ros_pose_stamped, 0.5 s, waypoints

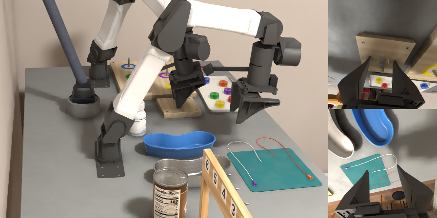R 398 -294 915, -6 0 -100, 5 100 0, 75. L 291 -8 832, 22 0 -98, 2 100 0, 60. Camera -9 -1571 1514, 15 90 -41, 99 -15 3
right_pose: {position: {x: 0.3976, y: -0.2942, z: 0.9154}, orientation: {x: -0.025, y: -0.999, z: -0.002, w: 0.032}}
right_gripper: {position: 0.0750}
left_pose: {position: {x: 0.2912, y: -0.0081, z: 0.8321}, orientation: {x: 0.010, y: 0.994, z: -0.001, w: 0.111}}
left_gripper: {position: 0.0600}

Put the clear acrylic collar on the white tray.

left_pose: {position: {x: 0.2915, y: -0.0063, z: 0.8312}, orientation: {x: 0.011, y: 0.994, z: 0.003, w: 0.110}}
left_gripper: {position: 0.0189}
